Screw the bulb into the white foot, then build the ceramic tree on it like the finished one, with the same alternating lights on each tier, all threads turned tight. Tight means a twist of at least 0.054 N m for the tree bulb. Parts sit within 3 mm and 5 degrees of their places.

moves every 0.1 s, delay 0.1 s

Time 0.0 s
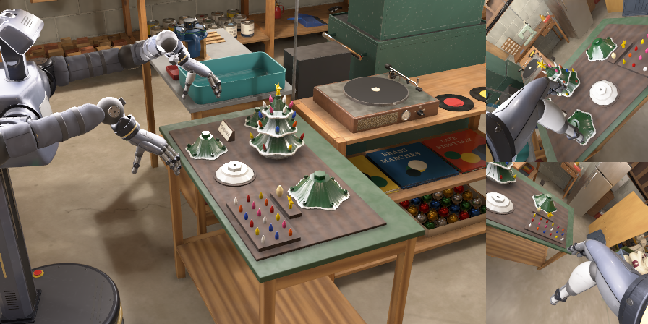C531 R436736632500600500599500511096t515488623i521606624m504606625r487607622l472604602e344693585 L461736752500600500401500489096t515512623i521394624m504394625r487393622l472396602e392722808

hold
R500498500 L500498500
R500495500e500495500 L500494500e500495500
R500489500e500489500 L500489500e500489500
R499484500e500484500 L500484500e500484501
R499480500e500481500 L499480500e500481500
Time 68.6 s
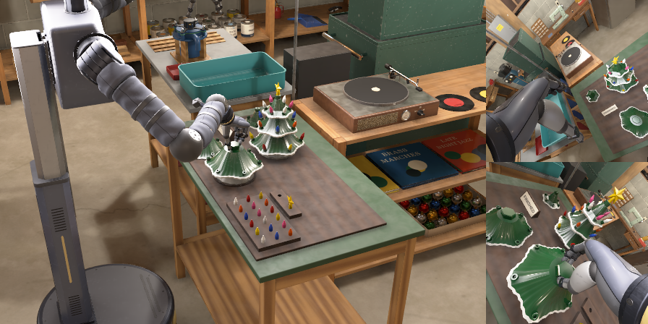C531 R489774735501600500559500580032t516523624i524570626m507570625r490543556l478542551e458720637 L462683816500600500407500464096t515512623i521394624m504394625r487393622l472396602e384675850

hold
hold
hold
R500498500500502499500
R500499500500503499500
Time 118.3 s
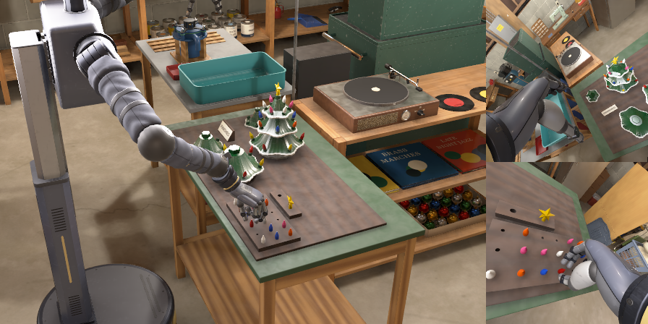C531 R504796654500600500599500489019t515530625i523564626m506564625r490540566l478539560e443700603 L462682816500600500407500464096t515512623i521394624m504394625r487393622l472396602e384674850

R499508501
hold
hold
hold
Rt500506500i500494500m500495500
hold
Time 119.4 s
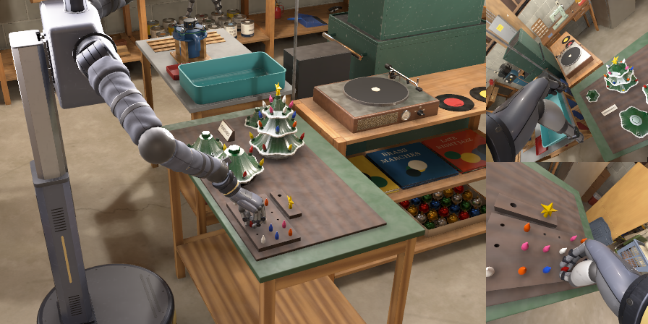C531 R504800654500600500599500489005t515536626i524556626m506557626r490540566l478539560e443702604 L462682816500600500407500464096t515512623i521394624m504394625r487393622l472396602e384674850

Rt501511496i499497498m500497498r500500497l501500497
Ri499499499
Rt501509497r500500497l501500497
R500496500i499497499m500496498r500500497l501501497
R500490500t501508498
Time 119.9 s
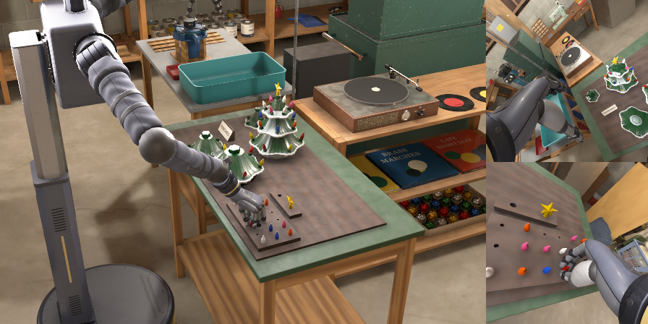C531 R504800654500600500599500489004t515537624i524555626m506557625r490540563l479539557e443702605 L462682816500600500407500464096t515512623i521394624m504394625r487393622l472396602e384674850

R500480501499499500500i499496498r500500497l500500498
R498471504499497500500r500500497l500500498
R494466512498493499500
R488464523496489497500
R483467534496486497500r500501499l500501499
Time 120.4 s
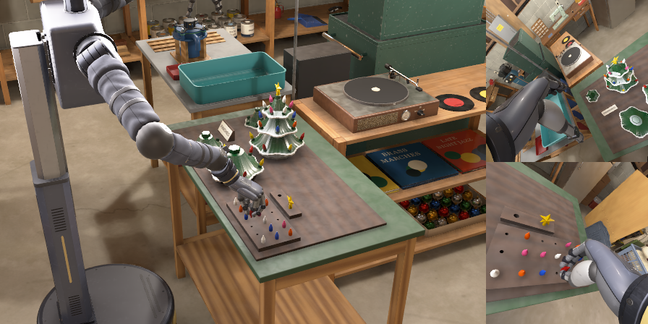C531 R503788657501600498600499494004t515537625i524555625m506557625r490540559l479540553e442696601 L462682816500600500407500464096t515512623i521394624m504394625r487393622l472396602e384674850

R480474541496485497500e507500505
R478483545496485496500e510508510
R477490548496485496500r499501499l500501499e511517515
R476495549497486496500e512522519
R475499549497486496500
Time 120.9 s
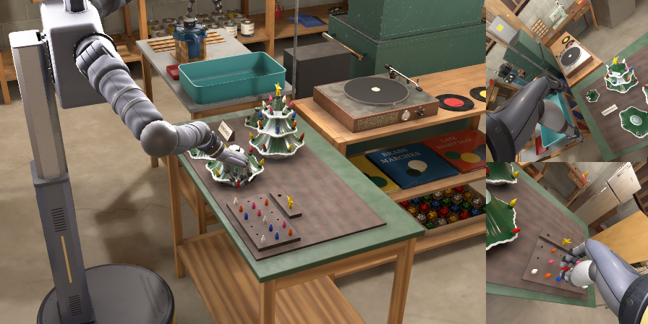C531 R492775679510599492597492521004t515537625i524555625m506557625r490541558l479541552e445698604 L462682816500600500407500464096t515512623i521394624m504394625r487393622l472396602e384674850

R475501548497485496500r500502499
R475503548497485496500
R475505548498485495500e510527531
R476507548498485495500e510526533
R477509547498485495500e507525535
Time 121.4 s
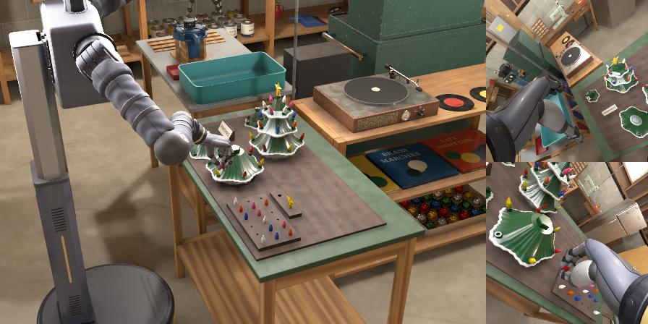C531 R479776705521597491587486548004t515537625i524555625m506557625r490543556l478541551e451712619 L462682816500600500407500464096t515512623i521394624m504394625r487393622l472396602e384674850

R476510547499485495500e505524536
R477511545499486495500e503522535
R479511543499488495500e501521535
R482511536500490496500e499517530
R487510527500494498500e498512523
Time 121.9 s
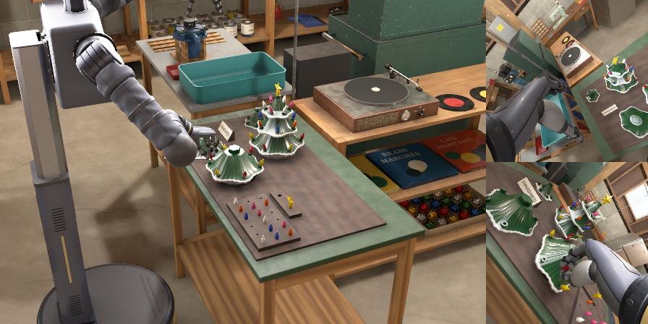C531 R467782730532595494570480569004t515537625i524555625m506557625r490543556l478541551e454725638 L462682816500600500407500464096t515512623i521394624m504394625r487393622l472396602e384674850

R493510517500497499500e498508515
R499510507
R502509500
hold
hold
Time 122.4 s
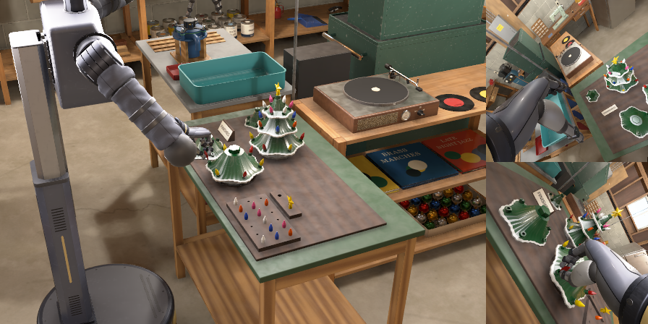C531 R463787739535594496565479573004t515537625i524555625m506557625r490543556l478541551e452729646 L462682816500600500407500464096t515512623i521394624m504394625r487393622l472396602e384674850

hold
hold
R501501500
R502502500
R502504500
R502506500
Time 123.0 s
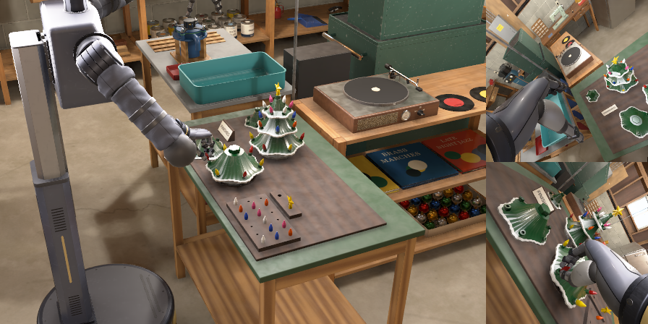C531 R464788738535594496565479573004t515537625i524555625m506557625r490543556l478541551e452729645 L462682816500600500407500464096t515512623i521394624m504394625r487393622l472396602e384674850

hold
hold
R500500500
hold
Rm499495497
R501502500
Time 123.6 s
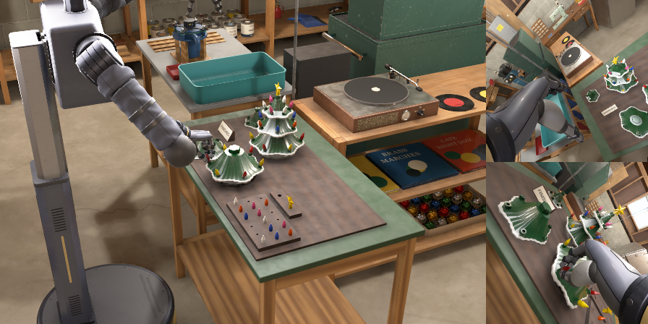C531 R465789738535594496565479573004t515537625i524555625m506557625r490543556l478541551e452730645 L462682816500600500407500464096t515512623i521394624m504394625r487393622l472396602e384674850

R501503500
R501504500
R502504500
hold
hold
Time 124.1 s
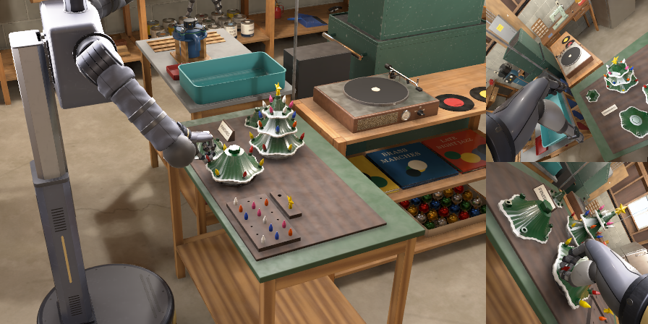C531 R465791739535594496565479573003t515537625i524555625m505556624r490543556l478541551e452730646 L462682816500600500407500464096t515512623i521394624m504394625r487393622l472396602e384674850

Rt501506498i499498499m500497499
R500500499t500502500i500499500m500499500
Rt500499500i500501500m500501500
R500499500t500498500i500502500m500502500
Rt500497500i500503500m500503500
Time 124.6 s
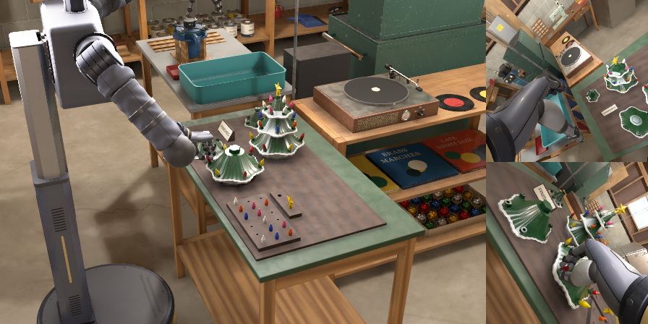C531 R465791738535594496565479573006t515536625i524556625m505557625r490543556l478541551e452730645 L462682816500600500407500464096t515512623i521394624m504394625r487393622l472396602e384674850

Rt500496500i500504500m500504500
R499498500t500488500i500512500m500512500r500498503l500499502
R498496500t500484500i500517500m500517501r500499503l500498505
R496491500m501513501r500498507l500499504
R495486501
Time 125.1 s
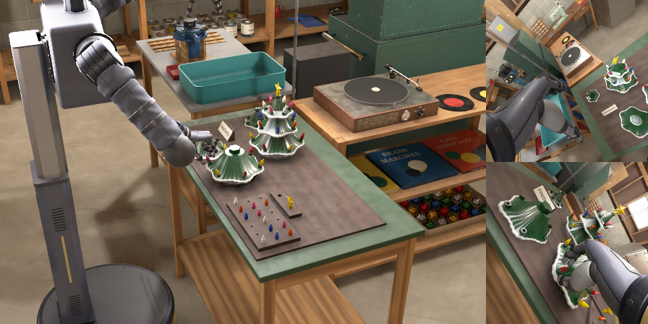C531 R464789738535594496565479573038t515520625i524573625m506574625r490541560l478540555e452730645 L462682816500600500407500464096t515512623i521394624m504394625r487393622l472396602e384674850

R495485505500498501500r500500503l501500502e506495503
R496486510500496502500r500500502
R498488517500493504500r500500502l500500502
R499491523500490506500l500500502
R500491529500487508500
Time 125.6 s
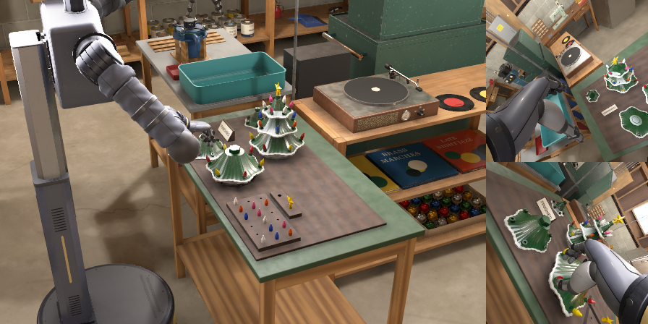C531 R462782744531595499559482578043t515518625i524575625m506576626r490541565l478540558e455728647 L462682816500600500407500464096t515512623i521394624m504394625r487393622l472396602e384674850

R500491533500485509500e519485519
R501491534499484509500l501500501e521481523
R501492535499483509500e520480526
R501492535498483509500
R501493535497484509500
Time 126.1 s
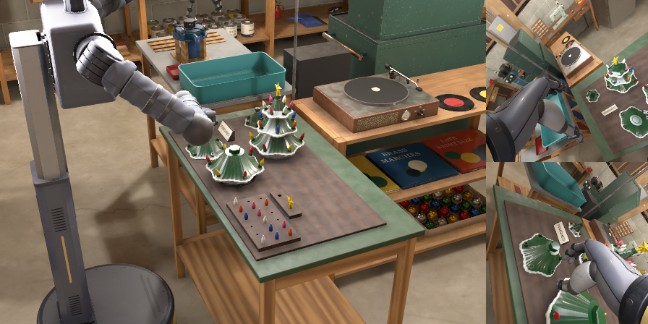C531 R462778763514599504536491593043t515518625i524575625m506576626r490541566l479540559e465719659 L462682816500600500407500464096t515512623i521394624m504394625r487393622l472396602e384674850

R501494533497485508500
R500496530498487507500
R500498526498490506500
R500501520499493504500
R500507510
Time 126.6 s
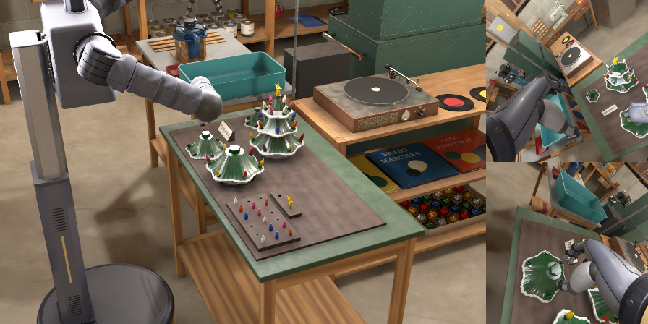C531 R462776780500600500512500599043t515518625i524575625m506576626r490541566l479540559e471708679 L462682816500600500407500464096t515512623i521394624m504394625r487393622l472396602e384674850

R500510502
R500508499500500500500
hold
hold
hold
R499505499
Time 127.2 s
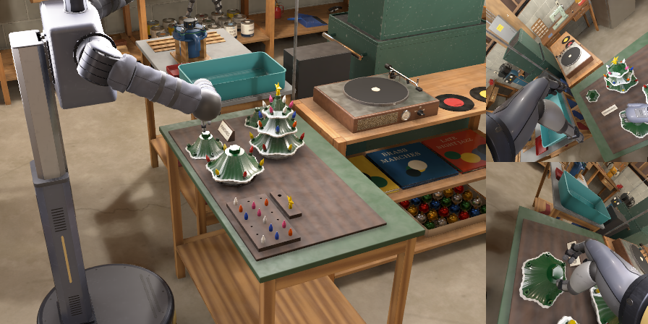C531 R462779781500600500512500599043t515518625i524576625m506576626r490541566l479540559e470710680 L462682816500600500407500464096t515512623i521394624m504394625r487393622l472396602e384674850

R499510499
R500512499e498502503
R500512500
R500511500
R500510500
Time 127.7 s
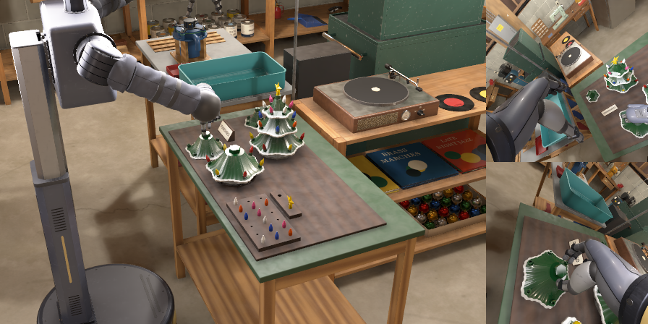C531 R462784780500600500512500599043t515518625i524576625m506576626r490541566l479540559e469711680 L462682816500600500407500464096t515512623i521394624m504394625r487393622l472396602e384674850

R500507500499500500500
R500506499
hold
hold
hold
